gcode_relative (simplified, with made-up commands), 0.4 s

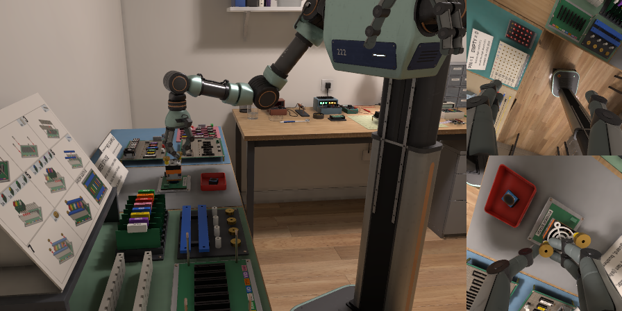R 521 -385 110, 0 1 -100, 99 16 0, 12, tips 0 -15 145, 12 15 146, -12 15 146. L 410 362 495, 0 0 -100, 0 -100 0, 126, tips 0 75 145, 12 -74 147, -12 -74 147. Base. Camera 948 782 526, -45 -83 -33, -88 48 0

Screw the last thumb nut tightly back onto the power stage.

T1 G91 G1 X0.4 Y1.7 Z-0.1 A-0.3 B0.3 C-48.6 S0.2
